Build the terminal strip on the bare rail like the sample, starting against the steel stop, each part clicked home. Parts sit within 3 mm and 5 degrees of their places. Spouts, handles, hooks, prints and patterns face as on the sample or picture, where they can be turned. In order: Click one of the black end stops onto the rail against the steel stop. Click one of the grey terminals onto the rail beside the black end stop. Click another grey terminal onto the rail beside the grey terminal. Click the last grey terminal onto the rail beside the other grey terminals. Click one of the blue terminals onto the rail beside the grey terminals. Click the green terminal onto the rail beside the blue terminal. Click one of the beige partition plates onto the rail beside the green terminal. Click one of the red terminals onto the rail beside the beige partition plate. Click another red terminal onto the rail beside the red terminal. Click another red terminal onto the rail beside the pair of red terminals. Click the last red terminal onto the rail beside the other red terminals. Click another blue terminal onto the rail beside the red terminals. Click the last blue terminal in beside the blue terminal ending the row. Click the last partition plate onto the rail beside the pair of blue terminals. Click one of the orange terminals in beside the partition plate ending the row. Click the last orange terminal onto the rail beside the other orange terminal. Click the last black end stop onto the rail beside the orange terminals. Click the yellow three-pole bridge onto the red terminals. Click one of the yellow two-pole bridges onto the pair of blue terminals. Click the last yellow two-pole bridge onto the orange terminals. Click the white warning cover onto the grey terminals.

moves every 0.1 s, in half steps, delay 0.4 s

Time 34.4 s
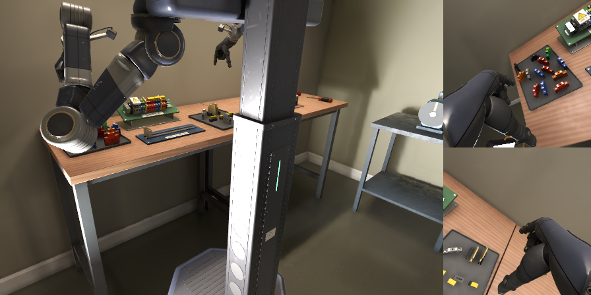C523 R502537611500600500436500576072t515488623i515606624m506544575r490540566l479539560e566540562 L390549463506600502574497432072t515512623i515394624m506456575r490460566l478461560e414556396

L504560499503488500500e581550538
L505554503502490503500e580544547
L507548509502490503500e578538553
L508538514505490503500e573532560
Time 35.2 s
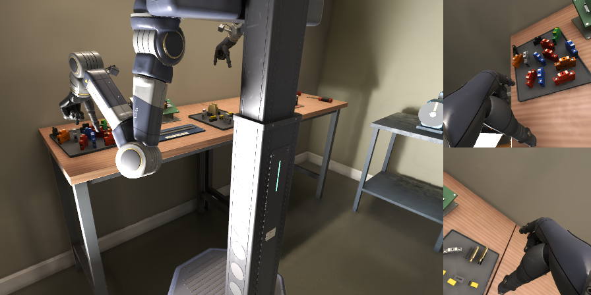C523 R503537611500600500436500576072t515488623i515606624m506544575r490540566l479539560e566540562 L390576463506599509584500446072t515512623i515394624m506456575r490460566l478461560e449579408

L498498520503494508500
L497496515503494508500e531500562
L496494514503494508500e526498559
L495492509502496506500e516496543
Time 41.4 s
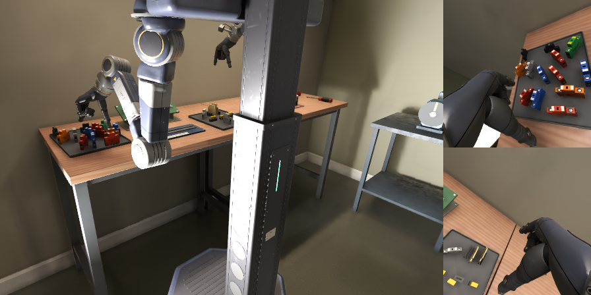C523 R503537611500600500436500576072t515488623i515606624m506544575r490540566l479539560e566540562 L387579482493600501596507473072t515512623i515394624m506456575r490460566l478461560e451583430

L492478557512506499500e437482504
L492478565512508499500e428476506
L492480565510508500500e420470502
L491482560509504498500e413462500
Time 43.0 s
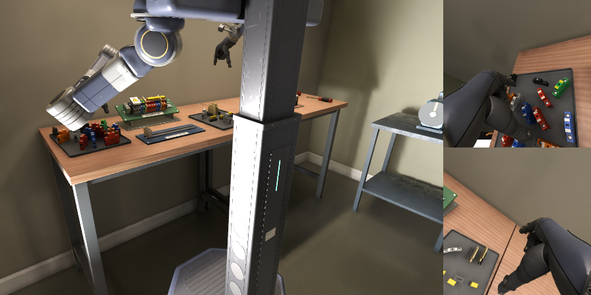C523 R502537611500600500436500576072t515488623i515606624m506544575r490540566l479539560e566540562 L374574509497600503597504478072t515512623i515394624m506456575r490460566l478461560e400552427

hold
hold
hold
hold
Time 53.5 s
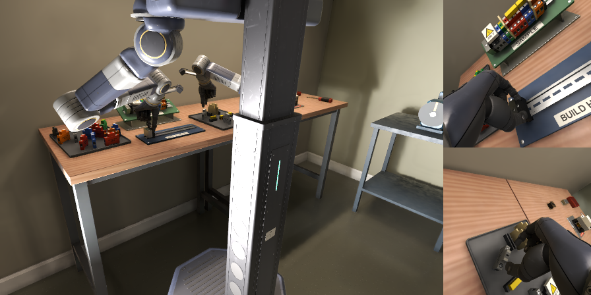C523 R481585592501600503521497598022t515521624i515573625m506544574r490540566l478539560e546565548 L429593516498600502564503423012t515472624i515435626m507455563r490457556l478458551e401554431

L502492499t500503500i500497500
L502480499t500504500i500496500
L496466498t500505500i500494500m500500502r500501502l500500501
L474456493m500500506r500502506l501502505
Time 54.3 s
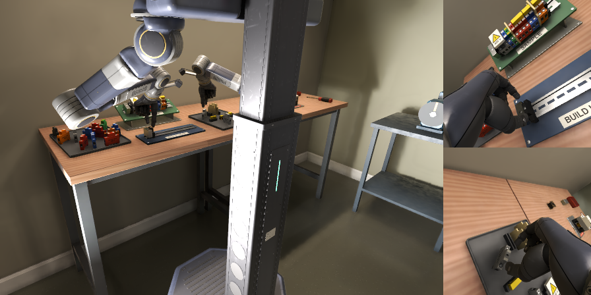C523 R481585592501600503521497598022t515521624i515573625m506544574r490540566l478539560e546565548 L428587516498600502564503423021t515478625i515429626m507455565r490458558l477458552e400553432

L390498477500508500500m500500502r500500502e502472428
L391498478501510502500m500500501r500500502l500500502e503470439
L391498478501512502500e502470450
L393500477500512500500m500501501r500501501e499472463
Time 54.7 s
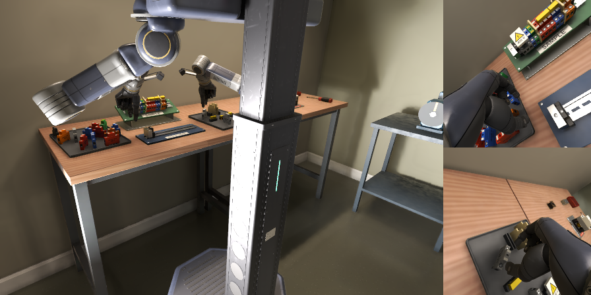C523 R481585592501600503521497598022t515521624i515573625m506544574r490540566l478539560e546565548 L409581512498600502561503421023t515479625i515427626m506456572r490459563l479461558e397546420

L394500479500510500500r500501501e497474474
L396500480501508502500e496478488
L403502480501508502500e496484495
L421508483501506502500e497494502
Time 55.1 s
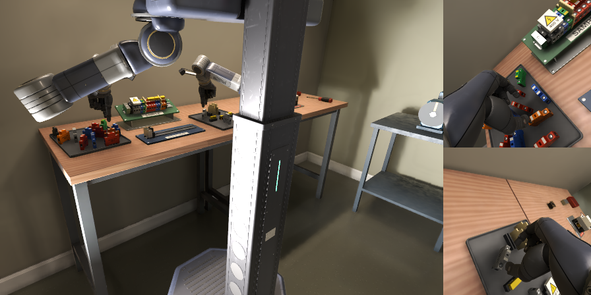C523 R481585592501600503521497598022t515521624i515573625m506544574r490540566l478539560e546565548 L385581507498600502555503416023t515479625i515427626m506456573r490459565l479461560e397539406

L442514487501504502500e496500508
L467518493
L488516497
L499510498500500500500
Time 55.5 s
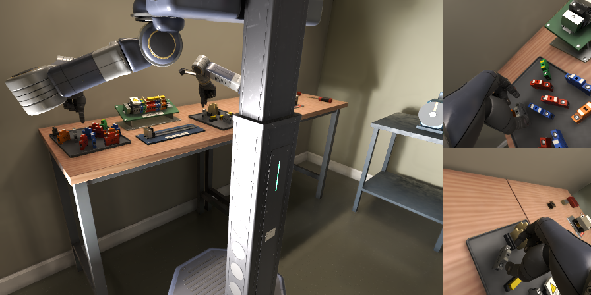C523 R481585592501600503521497598022t515521624i515573625m506544574r490540566l478539560e546565548 L363581503499600503549503413023t515479625i515427626m506457574r490460566l479461560e396535403

hold
hold
hold
hold
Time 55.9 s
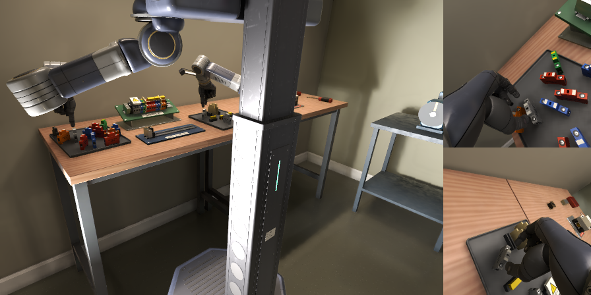C523 R481585592501600503521497598022t515521624i515573625m506544574r490540566l478539560e546565548 L356585502499600503548504412023t515479625i515427626m506457574r490460566l479461560e396535404

L503498500
hold
hold
L504498499
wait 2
L502506499
L503514500
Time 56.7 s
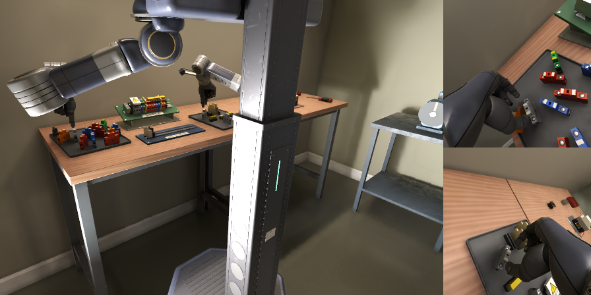C523 R481585592501600503521497598022t515521624i515573625m506544574r490540566l478539560e546565548 L356585502499600503548503412023t515479625i515427626m506457574r490460566l479461560e396536404

L504524499
L503528498t500495500i500506500
L502522499t500494500i500507500
L502512499i500507500
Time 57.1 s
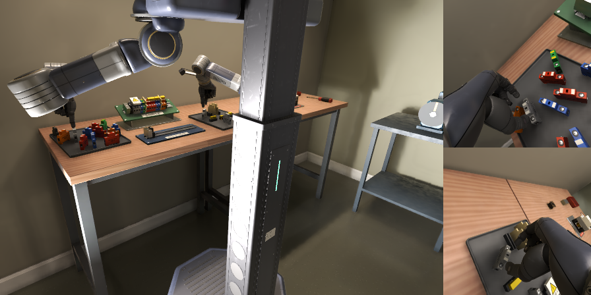C523 R481585592501600503521497598022t515521624i515573625m506544574r490540566l478539560e546565548 L356586502499600503548503412023t515479625i515427626m506457574r490460566l479461560e396536404

Lt500499500i500503499
L502500499t500494499i500508498m500500499r500500499l500500499
Lt501488497i502513496m500500497r500500497l501500497
Lt501482495i502518495
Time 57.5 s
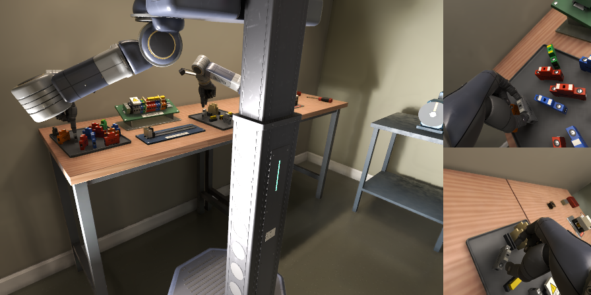C523 R481585592501600503521497598022t515521624i515573625m506544574r490540566l478539560e546565548 L357592502499600503548503412015t515475625i515432626m506457574r490460566l479461560e398539404

L502496499t502482495m500500497r500500497l501499497
L502486499t501484495i502516495m500500497r500500497l501499497
L503470500t501487497i502513496m500500497
L504444499t501491498i502509497m500500497r500500497l500500498e488470497
L506424498t500493498i501507498m500500497l500500498e485458497
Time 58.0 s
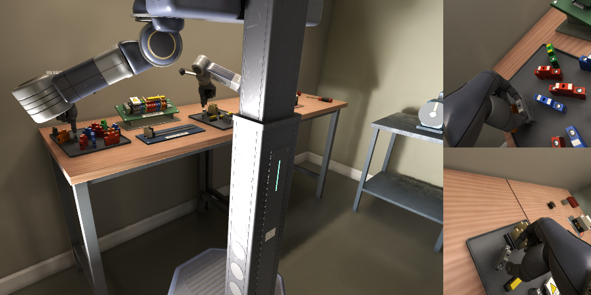C523 R481585592501600503521497598022t515521624i515573625m506544574r490540566l478539560e546565548 L357592502499600503548503412011t515472624i515437625m506457572r490460563l479461558e398539404

L517414502t500495499i500505499m500500497r500499498e485456497
L536416507t500496499i500504499m500499498l500499499e487462500
L565438512500498500500t500496499i500503499m500499500r499499500l500499500e492472499
L590462518500496500500t500497499m500500502r499499502l500500502e494484505
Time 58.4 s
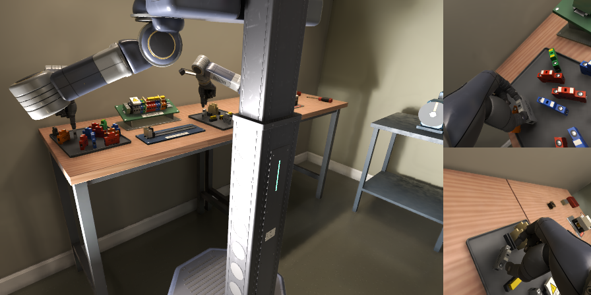C523 R481585592501600503521497598022t515521624i515573625m506544574r490540566l478539560e546565548 L357586502499600503548504412011t515473624i515437625m507457568r490460560l479460555e397536404

L603482521500494500500i500503499m500500503r500500503e494498512
L609494522500492500500t501494499i501507499r500500502e491502525
L610500523500490500500t501489498i502511497m499500500r500500499l500500499e489506534
L609500522500488500500t502484496i503516495m500500498r500499498l500499498e487508551
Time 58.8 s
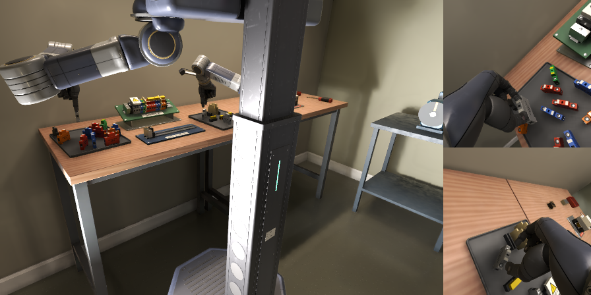C523 R481585592501600503521497598022t515521624i515573625m506544574r490540566l478539560e546565548 L364569504498600503549504413013t515473624i515436625m507456565r490459558l479460553e394528402

L609500522499488498500t501486497i502513496m500500497r500499497e484508564
L609498522499488498500t501490497i501510497m500500497r500499497l501499498e483508575
L609498522500490500500t501492498i501508498l500499498e486508590
L609502522500492500500t500494499i500506499m500499499e492510600
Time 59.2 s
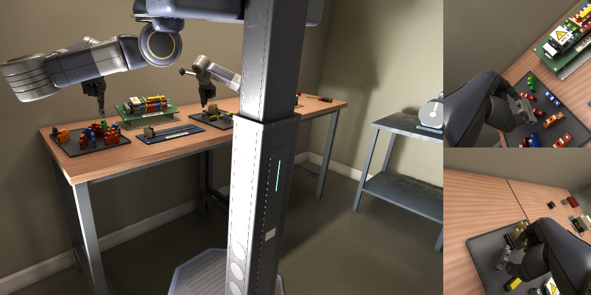C523 R481585592501600503521497598022t515521624i515573625m506544574r490540566l478539560e546565548 L387567508497600503554504416012t515473624i515436625m506456568r490459561l478460555e393528407

L604514520499494498500t500495499i500504499r500500501l500501500e502516603
L595526517500494500500m500500501l501501501e513522597
L568548512t501496499i501504499m500501503r500501502l501501502e517530563
L542566508t500497499i500503499m500501504r500501503l501501503e517534528
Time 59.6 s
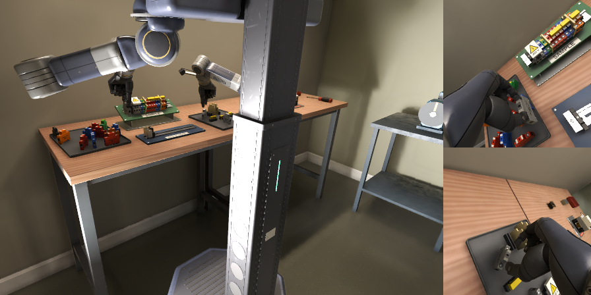C523 R481585592501600503521497598022t515521624i515573625m506544574r490540566l478539560e546565548 L410567513497600503561504421012t515473624i515437625m506456564r490458557l478459552e389530423

L518570501t500498499m500500504e511530501
L506560498t500496499i500504499r500500502e507524489
L500542497t500492499i501508498m500500501e506516488
L500524497t501487497i502513496m500500498r500500499l500499499e504508492
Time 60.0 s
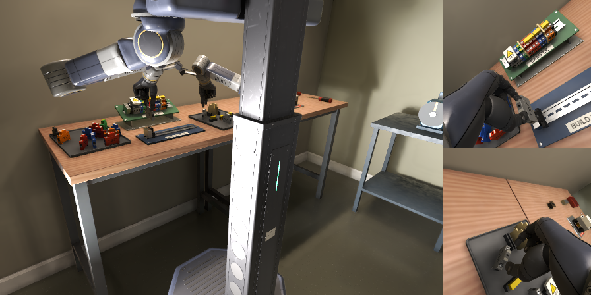C523 R481585592501600503521497598022t515521624i515573625m506544574r490540566l478539560e546565548 L430573517497600503564504423012t515473624i515436626m506456565r490458558l479459553e391535442

L502510499t502484496i503516495m500500497r500500497l500499498
Lt501486497i502514496m500500497
Lt501488497i502512496m500500497r500499497l500499498
Lt501489497i501510497l500499498
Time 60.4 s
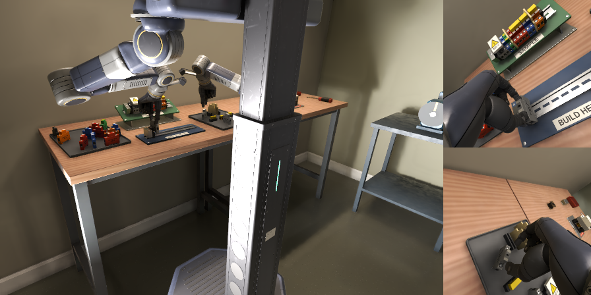C523 R481585592501600503521497598022t515521624i515573625m506544574r490540566l478539560e546565548 L432587518497600503564504423012t515473624i515436625m507456569r490459561l479460555e394540441

Lt501492498i501508498m500499498
Lt501494499i501506499r499499499
L499500498m500499501r499500500l500500501
L498500497t500495499i501505499m500500502r500500501l500501501
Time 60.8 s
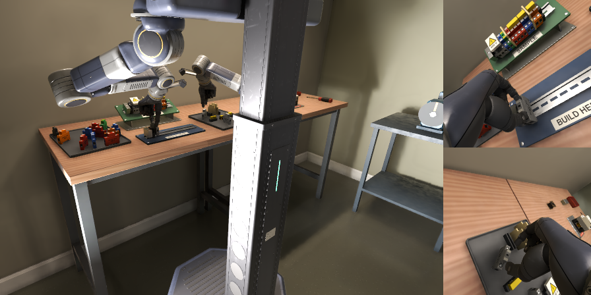C523 R481585592501600503521497598022t515521624i515573625m506544574r490540566l478539560e546565548 L432588518497600503564504423011t515472624i515437625m507456565r490458558l479459553e394541441

Lt500496499i500504499m500501503r500501502l501501502
Lt500497499m500501503r500501503l501501502
L502498499t500498499i500503499m500501503r500501503l501501503
Lm500500503r500501503
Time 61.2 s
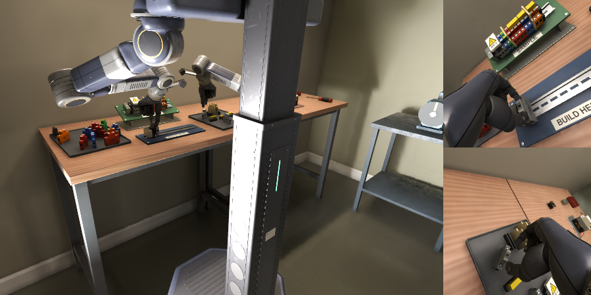C523 R481585592501600503521497598022t515521624i515573625m506544574r490540566l478539560e546565548 L432588518497600503564504423012t515473624i515436626m507455564r490457557l478458552e394541441

Lt500496499i501504499m500500503l500501502
L499502498t500492499i501508498m500500501r500500501l500500501
L499504498t501487497i502512496m500500499r500499499l500499499
L499506498t501484496i502516495m500500497r500500497l501499498
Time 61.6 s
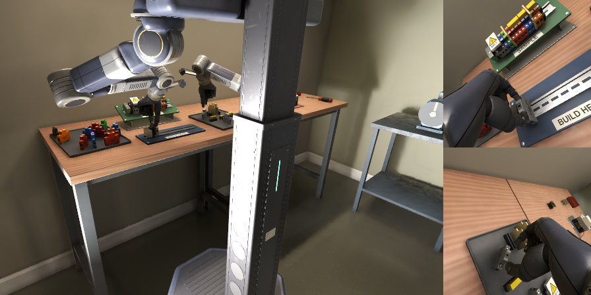C523 R481585592501600503521497598022t515521624i515573625m506544574r490540566l478539560e546565548 L432588517497600503564504423013t515474624i515436625m507457567r490459560l479460554e394540440

L499506498t501486497i502514496r500500497l501499498
L500508497t501487497i502512497m500500497r500499497l500499498
L500514497t501489497i502510497m500500497l500500498
L500520497t501492498i501508498r500499498l500500498
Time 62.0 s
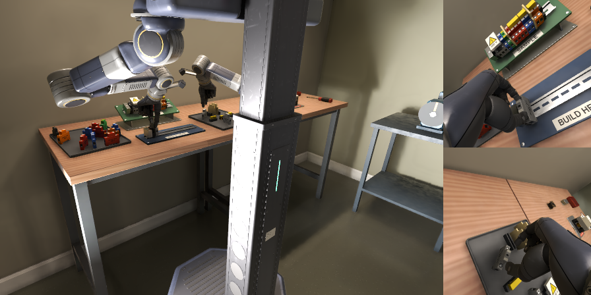C523 R481585592501600503521497598022t515521624i515573625m506544574r490540566l478539560e546565548 L432589518497600503564504423011t515473624i515437625m507457569r490459561l478460556e394541440

L500526497t501494499i501506499m500499498
L500536497t501493499m499499500
L499540498t502489498i502511497
L496542498m500499500l500499500
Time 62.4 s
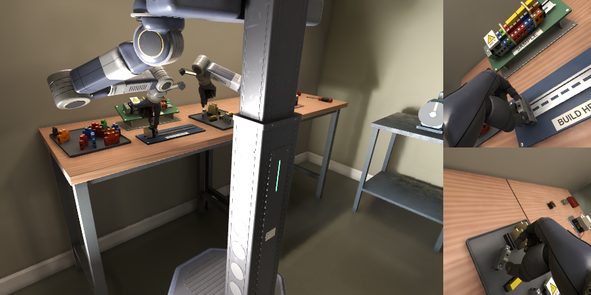C523 R481585592501600503521497598022t515521624i515573625m506544574r490540566l478539560e546565548 L431591518497600503564504423011t515473624i516437625m507457565r490458558l478459553e394541439

L496534498r499499499
L496518498t502488498i502514496m500500499e499500506
L499506498t502486497i502516495m500500499l500500499e496494508
L499496498t502485497
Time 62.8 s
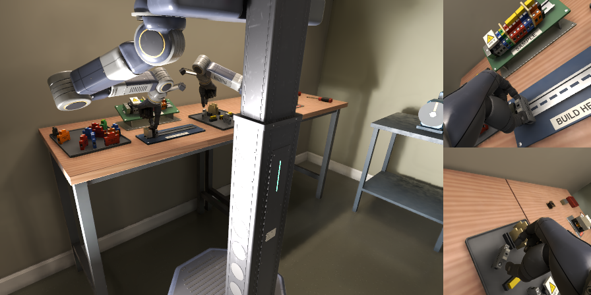C523 R482585592500600503521497598022t515521624i515573625m506544574r490540566l478539560e546565548 L432591517497600504564505423011t514472623i515436626m506456564r490458557l478459552e395542438

L500490497t502485497i502513496
Lt502487497i502511497
Lt501490498i501508498
Lt501493498i501506498
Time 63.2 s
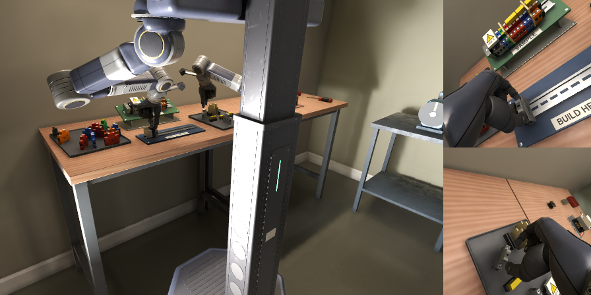C523 R481585592501600503521497598022t515521624i515573625m506544574r490540566l478539560e546565548 L431591518498600502564503423012t514473624i515437625m506455563r490457556l478458551e394541439

Lt500494499i500505499m500500501r500500501l501500501
R502504499 Lt500497499i500503499l500500501
R500514500 L502494499t500499500i500501500m500500499r500500499l500500499
R500522500503500500500 L500492497t500501500i500499500m500500499r500500499l500500499
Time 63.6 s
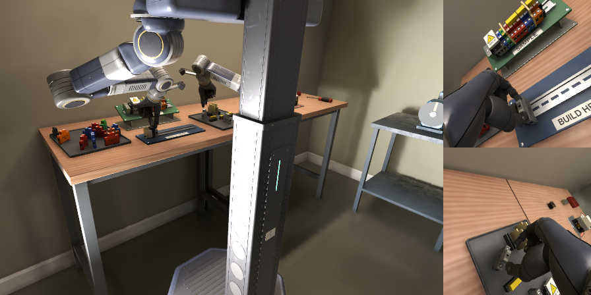C523 R481585592501600503521497598022t515521624i515573625m506544574r490540566l478539560e546565548 L431590517497600502564504423012t515473624i515437626m507455563r489457556l478458551e394541440

R500528500 Lt500502500i500497500
R502526499t500506500i500496500 L502496499t500503500i500496500
R502518499 L502498499t500506500i500492500m500500502r500501502l500500501
R502510499i500496500 Lt500504500i500494500m500501506r500503503l500501503
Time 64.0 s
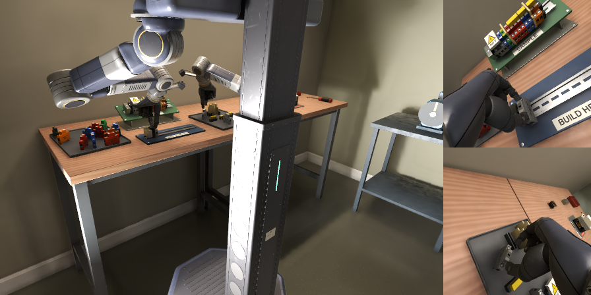C523 R481587592501600503521497598022t515521624i515573625m506544574r490540566l478539560e546565547 L431590517497600503564504423014t515474625i515436626m507455563r490457556l478458551e394541440

Rt500504500i500496500 Lm500500507r500502506l501502506
Ri500496500 Lm500500506r500501504l501501504
Rt500501500i500499500 Lm500500506
Rt500508498i500492498m500500499r500500498l500500499 Lr500500502l501501503
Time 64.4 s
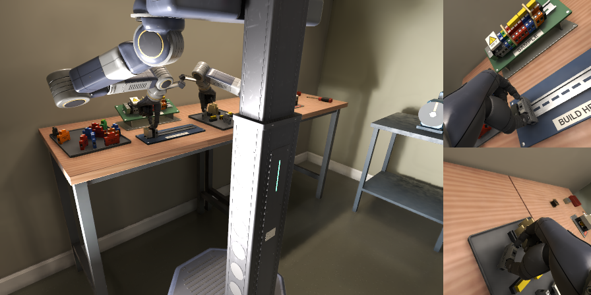C523 R481592593501600504521496598016t515526624i516570625m506544574r490540566l478539560e547567545 L431589517497600503564504423021t515478625i515429626m507455564r490458557l477458551e394541440

Rt501516495i502485495m500500497r500500497l501500497 L502492499
Rt502521493i503480493 L502480499r500500502l501501503
Ri503481494m500500497r500500497l501501497 L492472493m499500501r500500502
Rm500500497r500500497 L474466483500502500500r500500502
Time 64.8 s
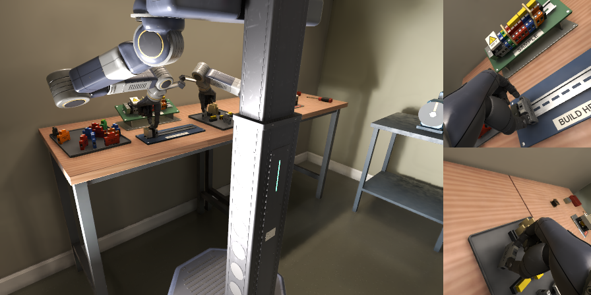C523 R481592593501600504521496598013t515528625i516567625m506544574r490540566l478539560e547568544 L431589517497600503564504423023t515480625i515427626m507456572r490460562l478460556e394541440

Rm500500497l500500498 L451468470500504500500r500500502
Rm500500497r500500497l500500498 L425480457500506500500e485460400
L411490448500510500500e494454375
Rm500500497r500501497l500501498 L406496445500512500500e508452371
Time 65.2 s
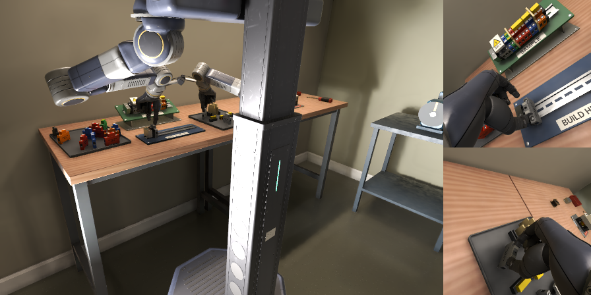C523 R481592593501600504521496598009t515530624i516566625m506544571r490540562l479540556e547568544 L430585517497600503564504423023t515480625i515427626m506456574r490460564l479461559e393539439

L407500446500514500500e520454380
Rm500500497r500501498l500501498 L407500446502514499500e528450397
L408500448502514499500
L412500450500512500500
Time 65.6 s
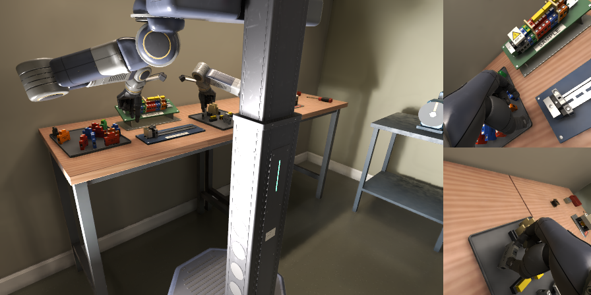C523 R481592592501600504521496598009t515531624i516566625m506544567r490540559l479540554e547568544 L413581507497600503559504419023t515480625i515427626m506456574r490460566l479461559e390532419

Rt502518494m500501499r500501499l500501499 L424506458500510500500
R500500500 L440512466500508500500
L461516477e506482488
Ri502482494r499501499 L481516489e500494497
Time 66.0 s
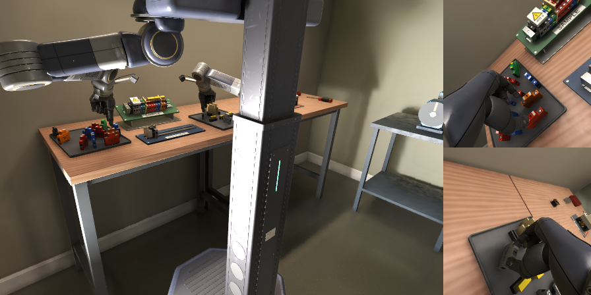C523 R481592592501600504521496598009t515531624i516566625m506544564r490541557l478541552e547568544 L392581496498600503551504414023t515480625i515427626m506456574r490460566l479461559e396521395

R504492499 L495512497e500508500
R503482498 L502506499e500508500
R499472493
R492464483e487484523
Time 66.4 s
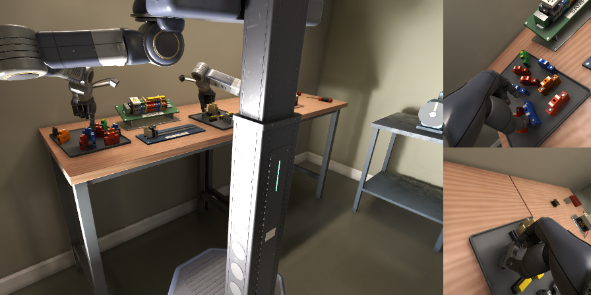C523 R481592593501600504521496598010t515530624i516566625m506545563r490542556l478542551e547568545 L381584490499600503547503412023t515480625i515427626m506456574r490460566l479461559e399514388

R480464465500494500500
R464474442500488500500t501517495i503483495r500501500
R452486423500480500500
R448494414499472498500
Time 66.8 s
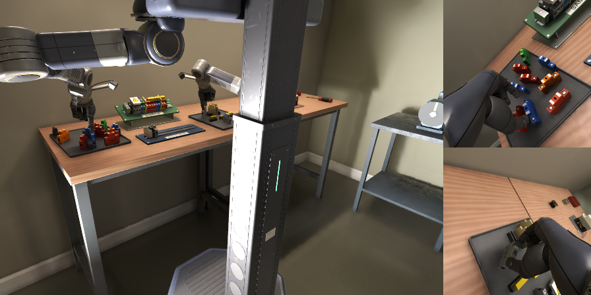C523 R480588591501600504521496598010t516530624i515566625m506545563r490542556l478542551e546567546 L380585489499600503547503412023t515480625i515427626m506456574r490460566l479461559e399515388

R448498411499466498500t501516495e473500498
R448500411500464500500e474498500
R446500412498462501500t501515495i502485495e472500497
R446500412498462501500e466500496
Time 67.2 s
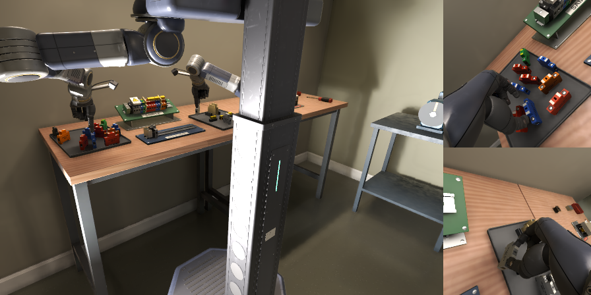C523 R472583578500600504510496599010t515530624i515566625m506545563r490543556l478542551e541566547 L380585489499600503547503412023t515480625i515427626m506456574r490460566l479461559e399515388

R448498414500462500500i502485496e465496497
R446498412500460500500e460494498
R446498412498460501500t502518495i503483495e458492498
R448500414498462501500e453492496
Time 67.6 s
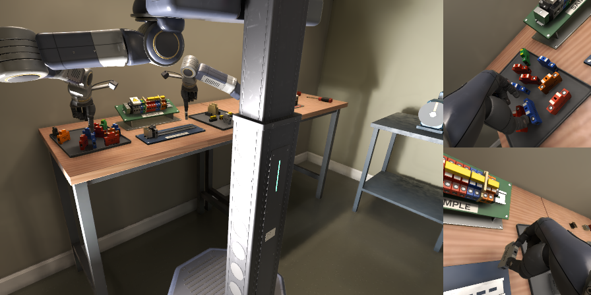C523 R459583559499600504482496598010t515530624i515566625m506545563r490543556l478542551e535566547 L380585489499600503547503412023t515480625i515427626m506456574r490460566l479461559e399515388

R449500416498466501500t502515495i502484495e451490493
R453502420500472500500t501514496i501485496e450490488
R460508433500478500500t501513496i501487496e458492485
R469516448498486501500t501512496e470498485
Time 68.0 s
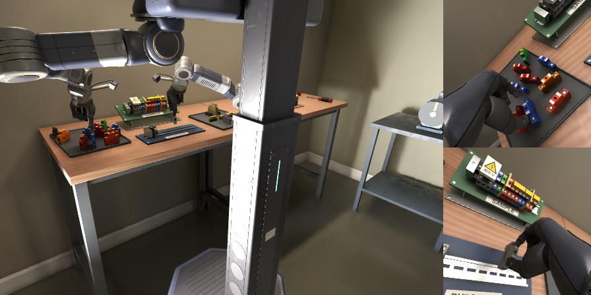C523 R447583540499600504454496589010t515530624i516566625m506545563r490543556l478542551e526565546 L380585489499600503547503412023t515480625i515427626m506456574r490460566l479461559e399515388

R481518466500494503500t501511497i501488497e484502490
R493518485t501511497i501489497
R502512496t502512497
R504506499t501512497i502489497
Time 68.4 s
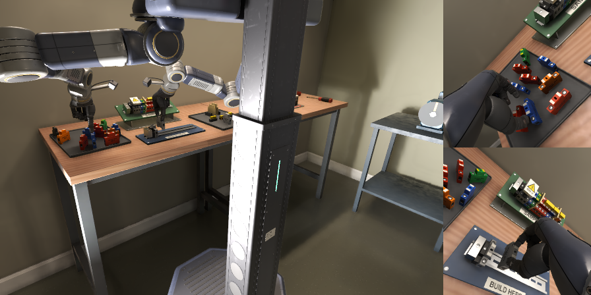C523 R437585523499600504438496578010t515530624i515566625m506545563r490543556l478542551e515562544 L380585489499600503547503412023t515480625i515427626m506456574r490460566l479461559e399515388

R503500500
R503498500500498500500
Rt501510497
hold
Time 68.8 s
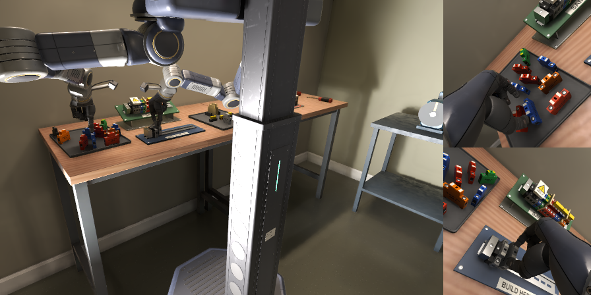C523 R435588520498600504437496577011t516530624i515566625m506545563r490543556l478542551e514563542 L380585489499600503547503412023t515480625i515427626m506456574r490460566l479461559e399515388

hold
Rt501512497
Rt501514496i502487496 L506498501
R503500500
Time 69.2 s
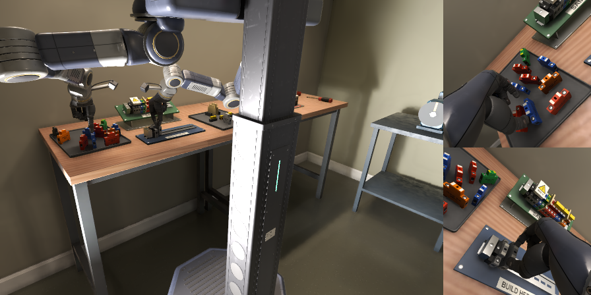C523 R435588520498600503436496577011t515530624i515566625m506545563r490543556l478542551e514563542 L380585489499600503547503412023t515480625i515427626m506456574r490460566l479461559e399515388

hold
Rt501515496i502486496
R503498500t501516495i502485495
hold
R500498497i502486496
R499500493500502503500
R499504493
